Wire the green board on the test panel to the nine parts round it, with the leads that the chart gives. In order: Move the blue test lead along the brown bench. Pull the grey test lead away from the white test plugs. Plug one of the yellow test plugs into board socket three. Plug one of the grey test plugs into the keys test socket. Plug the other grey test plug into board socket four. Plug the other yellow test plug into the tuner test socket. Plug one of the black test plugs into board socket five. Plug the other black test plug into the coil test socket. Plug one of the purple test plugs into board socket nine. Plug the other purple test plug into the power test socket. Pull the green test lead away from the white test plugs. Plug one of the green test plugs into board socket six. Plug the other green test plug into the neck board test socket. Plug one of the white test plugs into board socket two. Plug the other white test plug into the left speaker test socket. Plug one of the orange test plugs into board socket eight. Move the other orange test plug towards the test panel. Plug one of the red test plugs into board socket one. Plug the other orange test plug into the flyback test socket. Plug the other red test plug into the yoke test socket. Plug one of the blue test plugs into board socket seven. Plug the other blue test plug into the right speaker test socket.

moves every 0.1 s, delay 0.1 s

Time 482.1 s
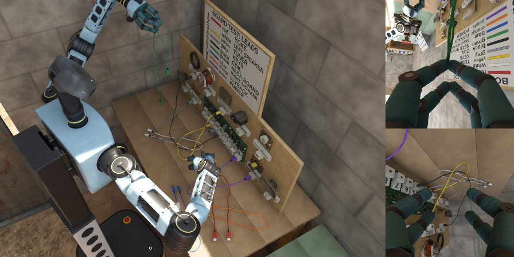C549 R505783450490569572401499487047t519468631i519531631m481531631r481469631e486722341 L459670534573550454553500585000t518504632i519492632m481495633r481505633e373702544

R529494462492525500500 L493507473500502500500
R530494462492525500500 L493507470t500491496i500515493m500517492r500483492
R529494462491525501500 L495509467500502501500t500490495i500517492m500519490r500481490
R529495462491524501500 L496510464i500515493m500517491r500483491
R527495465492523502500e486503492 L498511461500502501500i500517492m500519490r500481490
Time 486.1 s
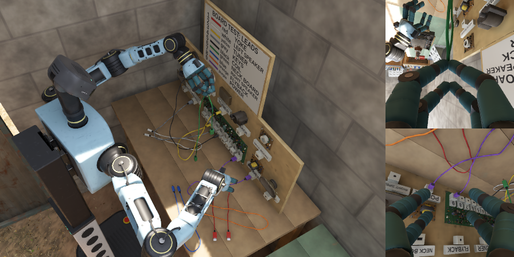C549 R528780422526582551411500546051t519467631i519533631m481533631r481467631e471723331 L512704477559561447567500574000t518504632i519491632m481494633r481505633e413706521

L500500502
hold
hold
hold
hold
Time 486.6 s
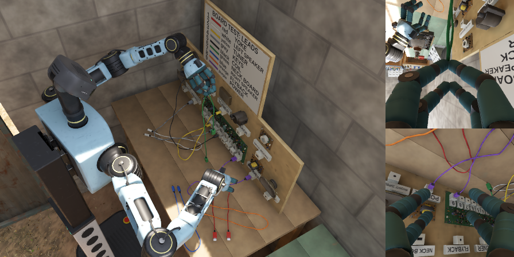C549 R528780422526582551411500546051t519467631i519533631m481533631r481467631e471723331 L512704477559561447567500574000t518504632i519491632m481494633r481505633e413706521

hold
hold
R498499501
hold
hold
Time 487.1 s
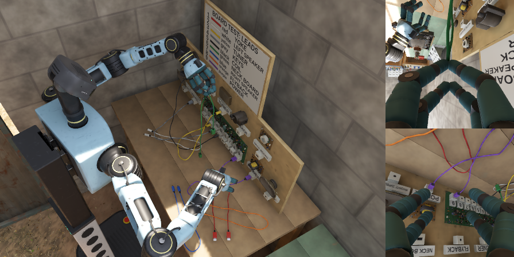C549 R528780422526582551411500546051t519467631i519533631m481533631r481467631e471723331 L512704477559561447567500574000t518504632i519491632m481494633r481505633e413706521

hold
hold
hold
hold
hold
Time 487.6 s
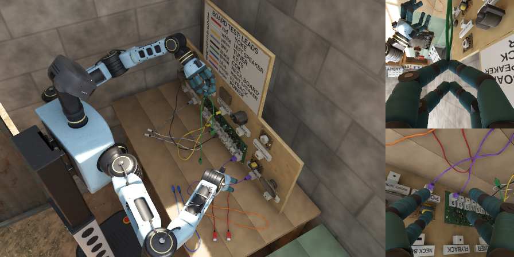C549 R528780423526582551411500546051t519467631i519533631m481533631r481467631e471723331 L512704477559561447567500574000t518504632i519491632m481494633r481505633e413706521

L498500500e501496499
L498501500500500501500
L498503500
L498505500501500501500
L498508500
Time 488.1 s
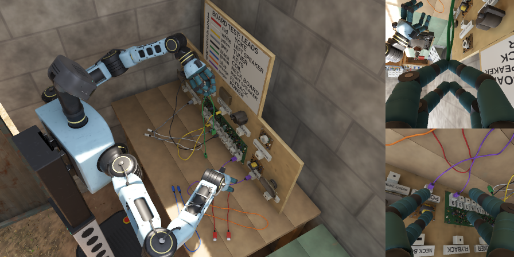C549 R528780423526582551411500546051t519467631i519533631m481533631r481467631e471723331 L513705477559562447567500574000t518504632i519491632m481494633r481505633e413705521

L497510499
L497513499
L496515499501501501500
L495517499
L494519498501501502500
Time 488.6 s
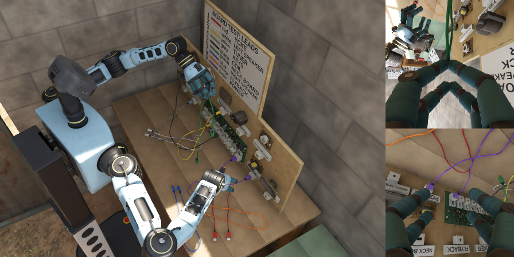C549 R528780423526582551411500546051t519467631i519533631m481533631r481467631e471723331 L512709477558563448567500574000t518504632i519491632m481494633r481505633e413707522

L492522497501501502500
L490524496502502502500
L488526496502502502500
L486528496502502502500
L484528495502502502500e492511510
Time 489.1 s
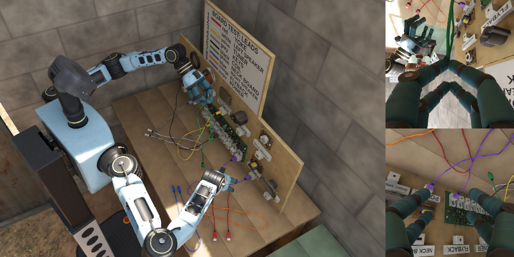C549 R528780423526582551411500546051t519467631i519533631m481533631r481467631e471723331 L510717476556565448568500573000t518504632i519491632m481494633r481505633e411712524

L483529494502502502500
L480529493502503502500
L479529492502503502500i500512494m500514493r500486493
L477529492502503503500i500511495m500513494r500487494
L476529492502503503500
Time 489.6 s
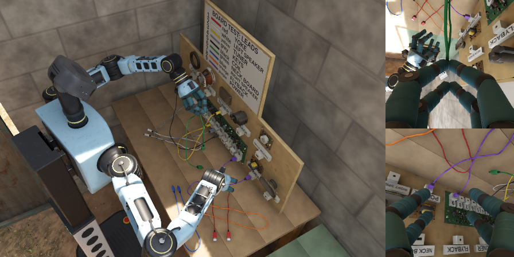C549 R528780423526582551411500546051t519467631i519533631m481533631r481467631e471723331 L504730474553568449570500571000t518504632i519491632m481494633r481505633e407717529

L475530492502503503500i500512494m500514493r500486493
L475530491502503503500t500491496i500514494m500516493r500484493
L475530491502503502500t500493496i500512494m500514493r500486493
L474530491502502502500t500493497i500512495m500513494r500487494e487510509
L474530491502503502500
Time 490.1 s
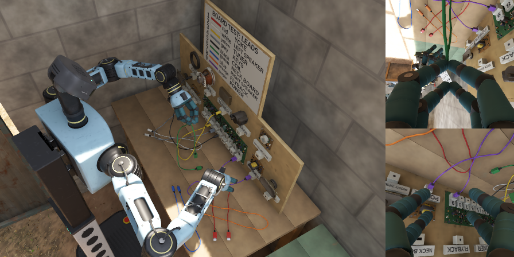C549 R527780423526582551411500546051t519467631i519533631m481533631r481467631e471723331 L495742470548571449573500569000t518504632i519491632m481494633r481505633e402723533

L473530491502503503500m500514494r500486494
L474530491503503503500r500487494
L474530492503503503500
L474530493503503503500
L474531494503503503500
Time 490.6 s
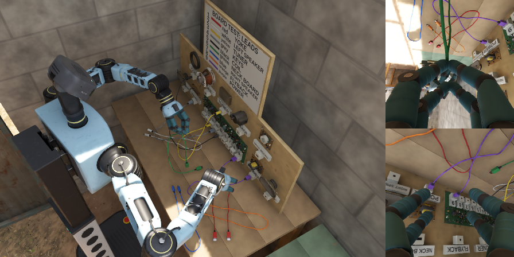C549 R527780423526582551411500546051t519467631i519533631m481533631r481467631e471723331 L485754467545574450575500566000t518504632i519491632m481494633r481505633e397727536

L474531495503503503500
L475531497503503503500
L475531498503503503500
L475531499503503503500e488507505
L475531500504504503500
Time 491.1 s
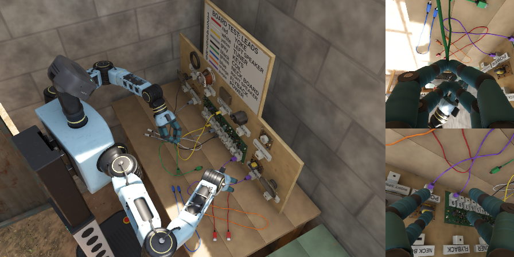C549 R527780423526582551411500546051t519467631i519533631m481533631r481467631e471723331 L476766465540578451577500564000t518504632i519491632m481494633r481505633e393731538

L475531502504504503500
L475531503504504503500
L475531505504504503500
L476531506504504503500
L476531507504504504500
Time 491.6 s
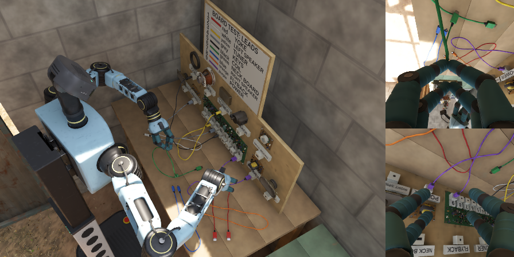C549 R528780423526582551411500546051t519467631i519533631m481533631r481467631e471723331 L467777466535581453580500560000t518504632i519491632m481494633r481505633e387734540

L477531507504504504500
L478530508505503503500
L480529509505503503500
L481528510505503503500
L482528511504503503500
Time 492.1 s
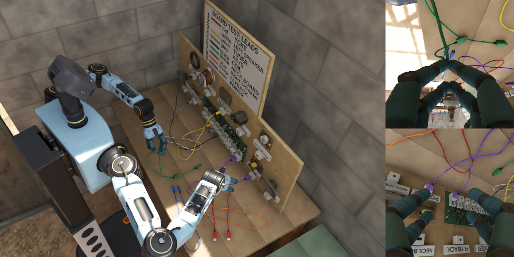C549 R528780423526582551411500546051t519467631i519533631m481533631r481467631e471723331 L458791469529585457583500556000t518504632i519491632m481494633r481505633e382738541

L483527511504503503500
L484527512504503503500
L485526513504503502500
L486525514504502502500
L486525514504502502500
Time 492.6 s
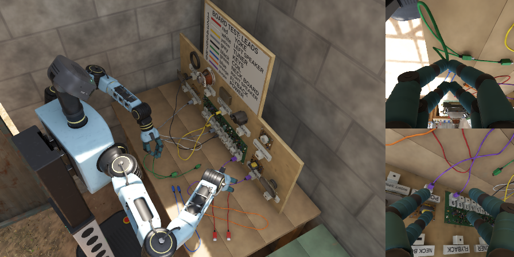C549 R527780423526582551411500546051t519467631i519533631m481533631r481467631e472723331 L452801473524588460585500553000t518504632i519491632m481494633r481505633e378740541

L487525515504502502500
L488524515504502502500
L488524515504502502500e496500501
L489523514504502502500e497501500
L489522513504502502500
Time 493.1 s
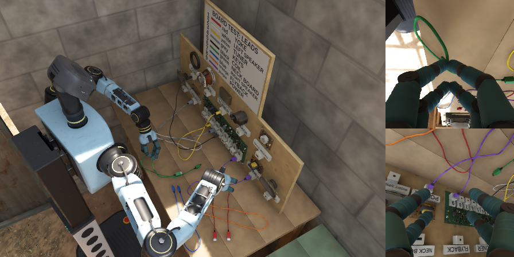C549 R527780423526582551411500546051t519467631i519533631m481533631r481467631e472723331 L447811479521591464587500550000t518504632i519491632m481494633r481505633e375742541

L490521513503502502500
L490519512503502502500
L491516510
L492514509503501501500
L493512507
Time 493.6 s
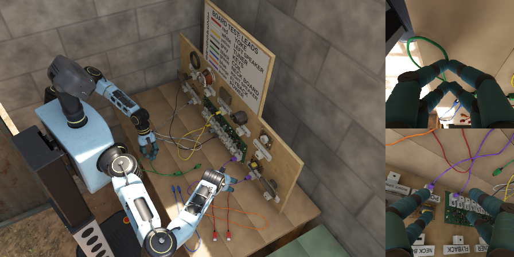C549 R527780423526582551411500546051t519467631i519533631m481533631r481467631e472723331 L444819484517593467588500548000t518504632i519491632m481494633r481505633e373743541

L495508505
hold
hold
hold
hold
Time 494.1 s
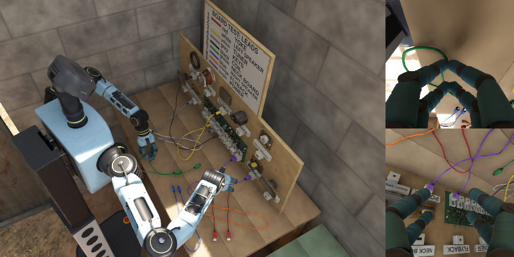C549 R527780423526582551411500546051t519467631i519533631m481533631r481467631e472723331 L442823486517594469588500547000t518504632i519491632m481494633r481505633e373744541

hold
L499500500
L500500500
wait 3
L498502501
L497504502501501501500
L497504503
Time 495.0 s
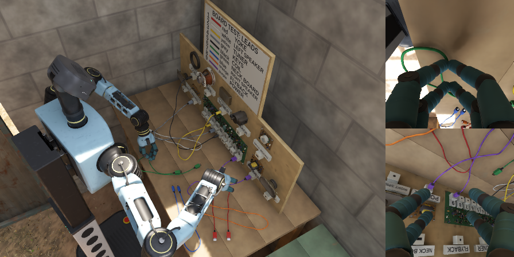C549 R528780423526582551411500546051t519467631i519533631m481533631r481467631e472723331 L443823486517594469588500547000t518504632i519491632m481494633r481505633e373744541

L497503503
hold
L498501501
hold
hold
hold
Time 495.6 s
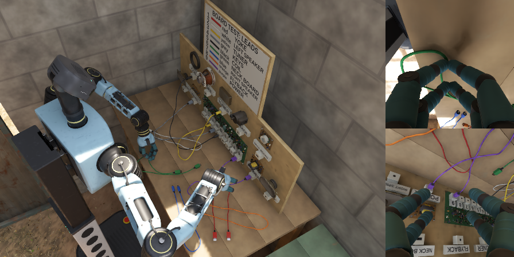C549 R527780423526582551411500546051t519467631i519533631m481533631r481467631e472723331 L442824487515594470589501546000t518504632i519491632m481494633r481506633e373744541

Lt500495497i500509496m500511495r500490495
Lt500505499i500499498m500499497r500501497
Lt500516499i500489499m500486498r500514498
Lt500518499i500485499m500482498r500518498
Lt500515500i500486500
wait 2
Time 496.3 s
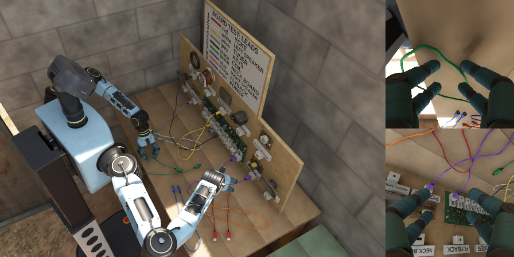C549 R527780423526582551411500546051t519467631i519533631m481533631r481467631e472723331 L442824487515594470589500546029t518523631i519478631m481478631r481522631e373744541

hold
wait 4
L499498500
L499495500
L499490500
L499483500
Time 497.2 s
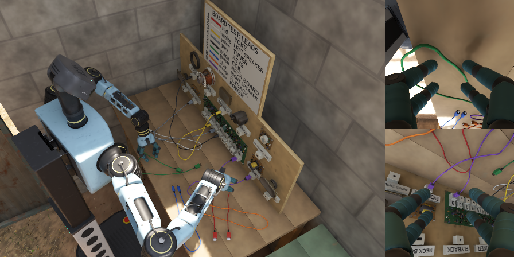C549 R528780423526582551411500546051t519467631i519533631m481533631r481467631e472723331 L442824487515594470589500546033t518524631i519476631m481476631r481524631e373744541

L499476500
L499469500
L498467500
L498468499
L499473500
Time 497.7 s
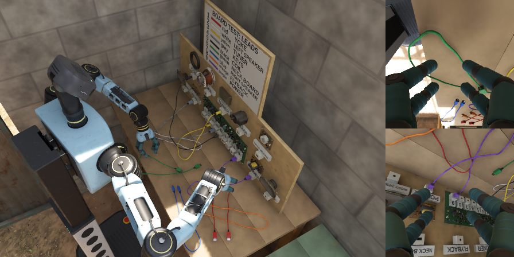C549 R527780423526582551411500546051t519467631i519533631m481533631r481467631e472723331 L442814487516594470588500547033t518524631i519476631m481476631r481524631e372740543

L499480500500500500500
L499487500
L499493500
hold
hold
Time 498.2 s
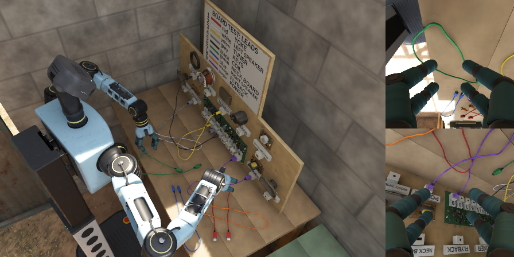C549 R528780423526582551411500546051t519467631i519533631m481533631r481467631e472723331 L442807487516594470588500547033t518524631i519476631m481476631r481524631e371737544

hold
L499499500500498500500t500505500i500494500m500494500r500506500
L500498501500496499500
L501497502500491499500t500505500
L502496503500487500500
L504494505500482500500
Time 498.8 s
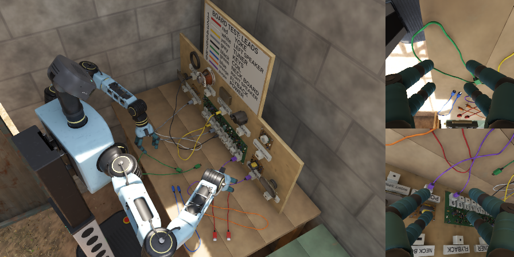C549 R527780423526582551411500546051t519467631i519533631m481533631r481467631e472723331 L442807488518594471586500551043t518529631i519470631m481471631r481529631e370737544

L505493506500478500500
L505493506500476500500e498497501
L505492506500475500500
L505492506500475500500
L505492507500475500500
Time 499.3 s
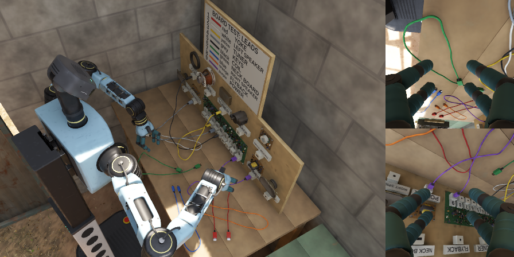C549 R527780423526582551411500546051t519467631i519533631m481533631r481467631e472723331 L445804490525594477567500574044t518530631i519470631m481470631r481530631e369736544

L505492507500475500500
L505493507500474500500
L505493507500474500500
L505492507500474500500
L504492507500475500500
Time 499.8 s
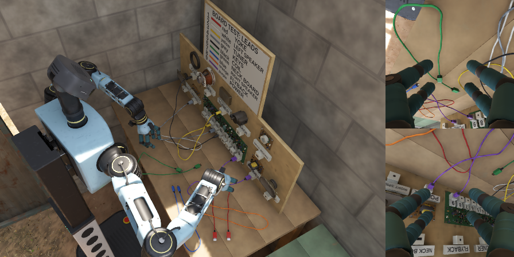C549 R527780423526582551411500546051t519467631i519533631m481533631r481467631e472723331 L447801493530594486541500591044t518530631i519470631m481470631r481530631e369737544

L504492507500475500500
L504492507501475499500
L504492508501475500500
L503493507500475500500
L503492507500474500500
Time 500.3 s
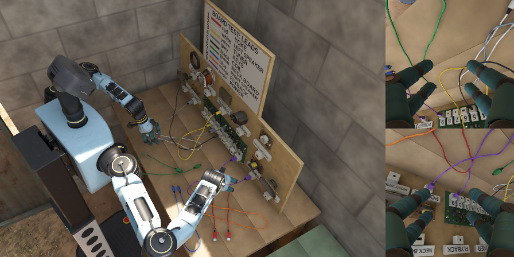C549 R527780423526582551411500546051t519467631i519533631m481533631r481467631e472723331 L449799496533594498508500600044t518530631i519470631m481470631r481530631e371738544

L503493507500474500500
L503492507500474500500
L503492507500475500500
L503492508500475500500
L502492508500475500500
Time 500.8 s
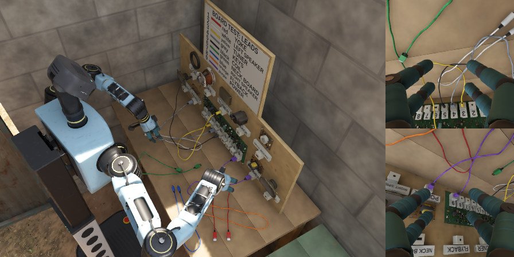C549 R527780423526582551411500546051t519467631i519533631m481533631r481467631e472723331 L451796499531595509473500596044t518530631i519470631m481470631r481530631e374740542

L502492507500475500500e513500497
L501492507500475500500
L502492506501475500500
L501493506501477500500
L501494505500479500500
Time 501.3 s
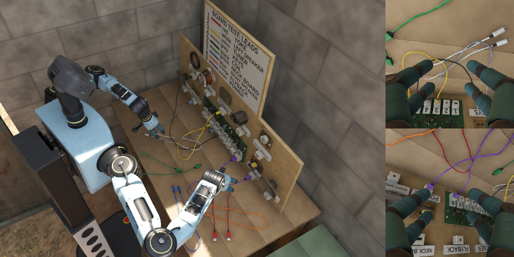C549 R527780423526582551411500546051t519467631i519533631m481533631r481467631e471723331 L452792502526595520440500580044t518530631i519470631m481470631r481530631e379740541

L500495504500484500500
L500497503500489500500
hold
L499499501500497499500
hold
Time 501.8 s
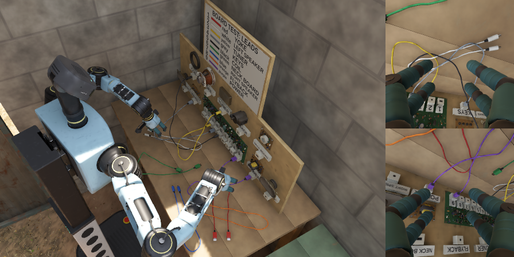C549 R527780423526582551411500546051t519467631i519533631m481533631r481467631e471723331 L453791504522595524427500568044t518530631i519470631m481470631r481530631e382741540

hold
hold
B501499499
B502493490
B505482473
B508471455
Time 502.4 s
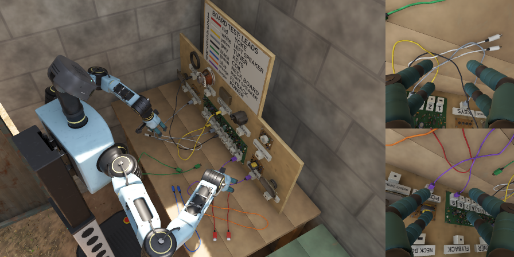C549 R528780422526582551411500546051t519467631i519533631m481533631r481467631e472723330 L453791504522594524426500567044t518530631i519470631m481470631r481530631e384741539

B510463443
B510459438
L500499498 B510460441
B508467451
B505479467
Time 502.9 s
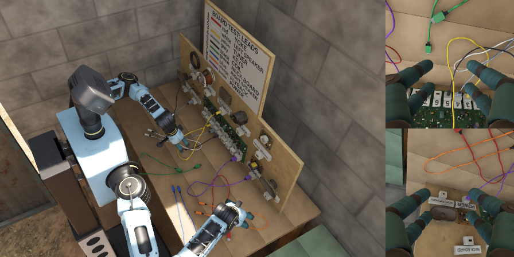C549 R542780382536582545422500563051t519467631i519533631m481533631r481467631e467723304 L485791477526595519441500581044t518530631i519470631m481470631r481530631e422741527

B502492486
hold
hold
hold
hold
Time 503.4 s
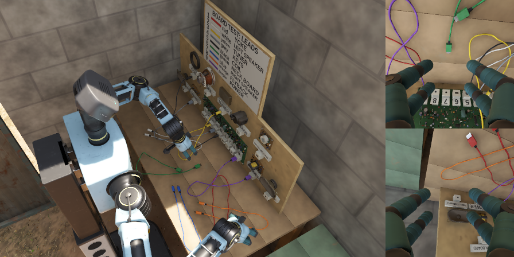C549 R542779372539582542426500567051t519467631i519533631m481533631r481467631e465723297 L491791469528594517446501584044t518530631i519470631m481470631r481530631e432741522

hold
hold
hold
L498499502500500500500
hold
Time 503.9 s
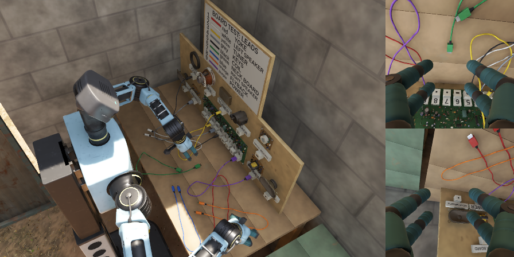C549 R543780371538582543426500567051t519467631i519533631m481533631r481467631e465723297 L492791468528594518446500584044t518530631i519470631m481470631r481530631e433741522

hold
L499500500
L499504500
L498510501
L498519501
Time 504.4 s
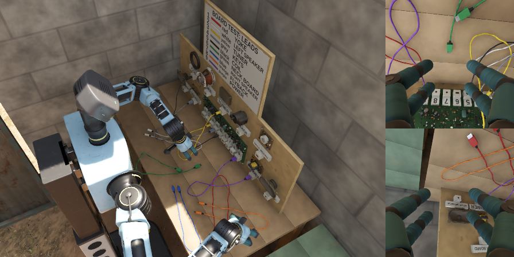C549 R543780371538582543426500567051t519467631i519533631m481533631r481467631e465723297 L492791468527595518446500584044t518530631i519470631m481470631r481530631e433741522

L498528500
L499534500
L499535500
L498530500
L498522500
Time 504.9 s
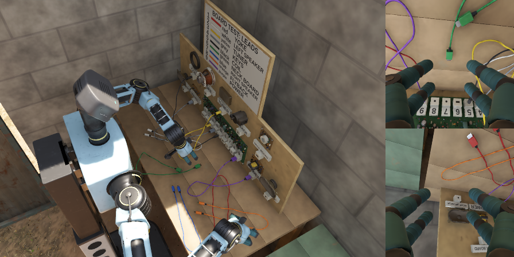C549 R543780371538582542426500567051t519467631i519533631m481533631r481467631e465723297 L492801469527595518446500584044t518530631i519470631m481470631r481530631e432745520

L498514500
hold
hold
hold
hold
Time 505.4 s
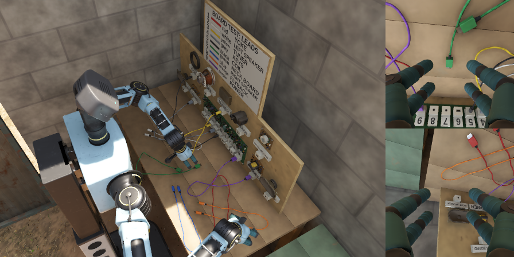C549 R543780371538582542426500567051t519467631i519533631m481533631r481467631e465723297 L492807468527595518446500584044t518530631i519470631m481470631r481530631e431747520

L500501501501500498500t500495500i500505500m500505500r500495500
L501502502502500496500
L503505503505501492500t500495500i500505500m500505500r500495500
L505509504507501489500t500494500i500505500m500505500r500495500
L507513505510501485500t500499500i500501500m500501500r500499500
L508516506512502482500t500492498i500512497m500512497r500488497
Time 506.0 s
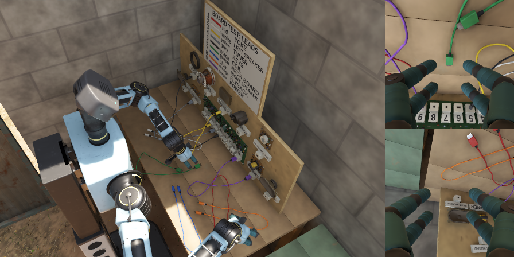C549 R543780371538582542426500567051t519467631i519533631m481533631r481467631e465723297 L493809469533592521446500584033t518524631i519475631m481475631r481525631e431748519

L509517507513502479500t500498500i500503500m500503500r500497500
L509518508513502478500t500492498i500511497m500511497r500490497
L509518508513502478500t500502501i500498501m500497501r500502501e499512492
L509518507512502478500i500497501r500503501
L508519506511503480500
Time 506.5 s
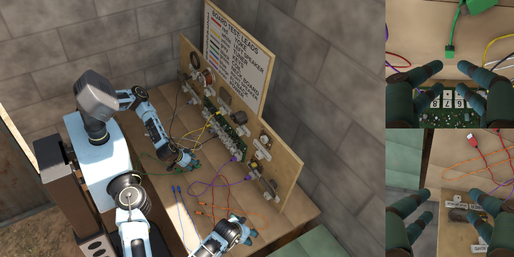C549 R543780371538582542426500567051t519467631i519533631m481533631r481467631e465723297 L497815472553578533448500585018t518518630i519483630m481484630r481517630e430753517

L507519505510502483500
L505517504507502488500
L504515503505501492500
L502512503
L501509502
